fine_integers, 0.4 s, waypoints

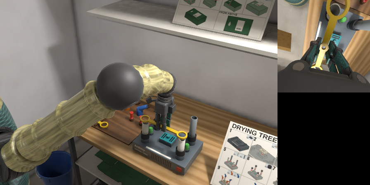R 632 -498 209, 1 1 -100, 100 -2 1, 24. Camera -210 -932 988, 70 47 -54, 56 -83 0
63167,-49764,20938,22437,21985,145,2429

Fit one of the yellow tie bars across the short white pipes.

63101,-50053,19938,22361,22084,-10,1759
